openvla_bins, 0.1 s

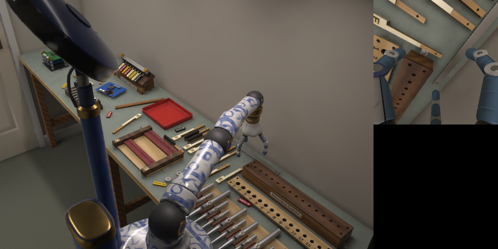R 280 106 1682, 2 83 56, 79 -35 50, 118, tips 0 -67 147, 58 33 147, -58 33 147. Base. Camera 1153, -2 -82 -57

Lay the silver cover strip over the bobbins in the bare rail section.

128 128 128 128 128 128 183 128 129 128 126 127 128 130 126 128 128 128 128
